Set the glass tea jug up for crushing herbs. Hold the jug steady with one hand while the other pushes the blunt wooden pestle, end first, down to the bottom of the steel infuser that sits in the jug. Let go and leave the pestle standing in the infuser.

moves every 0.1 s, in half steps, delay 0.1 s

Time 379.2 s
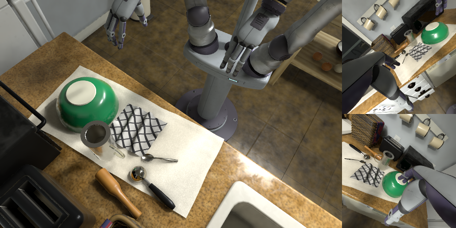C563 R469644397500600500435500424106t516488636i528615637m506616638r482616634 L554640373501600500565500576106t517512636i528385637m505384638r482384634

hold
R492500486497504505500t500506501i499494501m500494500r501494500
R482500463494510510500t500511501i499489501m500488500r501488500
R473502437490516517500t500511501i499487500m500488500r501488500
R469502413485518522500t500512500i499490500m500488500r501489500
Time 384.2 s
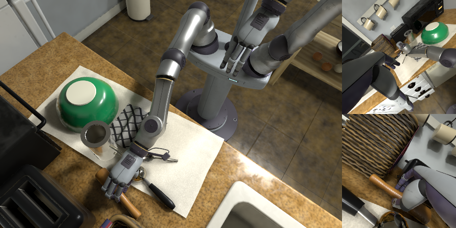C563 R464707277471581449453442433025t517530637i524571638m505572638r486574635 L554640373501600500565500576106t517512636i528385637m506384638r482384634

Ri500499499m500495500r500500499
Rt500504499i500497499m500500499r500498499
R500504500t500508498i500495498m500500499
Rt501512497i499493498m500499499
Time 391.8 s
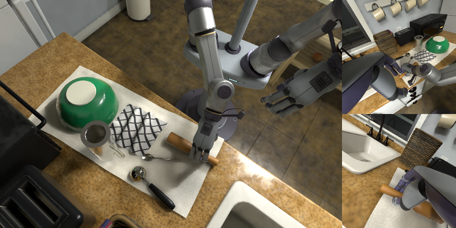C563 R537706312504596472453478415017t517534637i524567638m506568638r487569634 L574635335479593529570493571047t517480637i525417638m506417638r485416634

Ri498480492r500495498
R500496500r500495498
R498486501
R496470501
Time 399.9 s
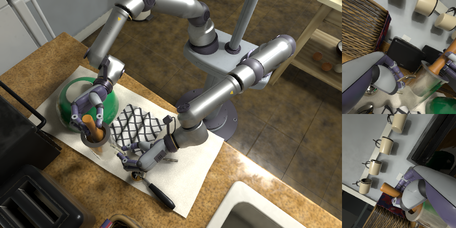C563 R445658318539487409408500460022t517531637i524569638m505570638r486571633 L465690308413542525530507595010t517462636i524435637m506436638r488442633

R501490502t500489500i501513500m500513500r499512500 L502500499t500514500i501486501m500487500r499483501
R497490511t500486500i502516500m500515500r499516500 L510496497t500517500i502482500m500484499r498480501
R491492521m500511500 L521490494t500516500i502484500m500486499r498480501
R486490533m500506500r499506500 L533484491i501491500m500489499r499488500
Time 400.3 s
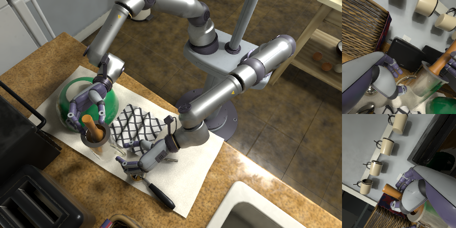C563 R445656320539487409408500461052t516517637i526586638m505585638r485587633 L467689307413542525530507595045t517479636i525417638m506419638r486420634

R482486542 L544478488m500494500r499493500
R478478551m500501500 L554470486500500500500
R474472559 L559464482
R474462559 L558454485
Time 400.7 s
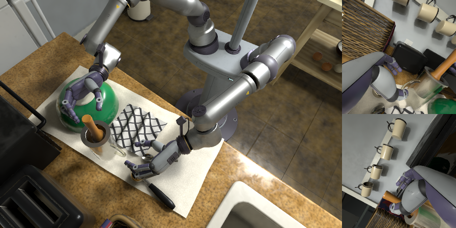C563 R441652329539487409408500461056t516515637i526587638m505587638r485588633 L476684304412542524530507595055t517484636i526413638m506413638r485413634

R476458552 L552450486
R482462542 L541456489
R487470530 L531468492
R494484516 L517482495
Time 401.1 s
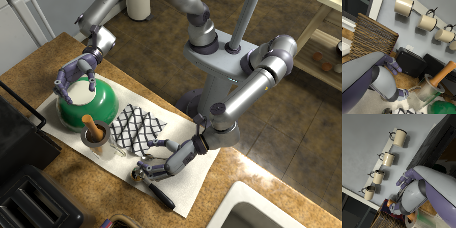C563 R436643340539487409408500460056t516515637i526588638m506588638r485588633 L487674301413542525530507595055t517485636i526413638m505413638r485413634

R497494505
L499500498
hold
hold
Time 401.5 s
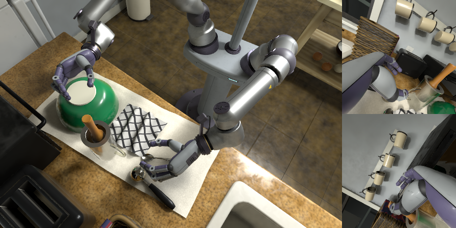C563 R436643341539487409408500460056t516515637i526588638m505588638r485588633 L488673301413542525530507595055t517485636i526413638m505413638r485413634

hold
hold
hold
hold
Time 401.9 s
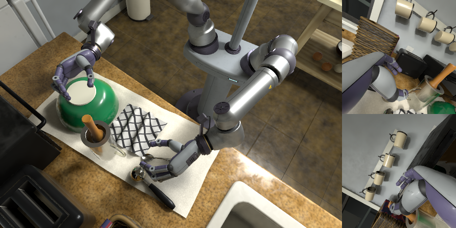C563 R436643341539487409408500460056t516515637i526588638m505588638r485588633 L488673301413542525530507595055t517485636i526413638m506413638r485413634

hold
hold
hold
hold
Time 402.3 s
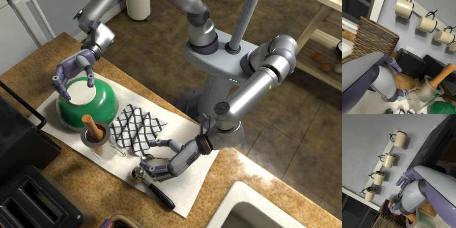C563 R436643341539487409408500460056t516515637i526588638m505588638r485588633 L488673301413542525530507595055t517485636i526413638m505413638r485413634

done
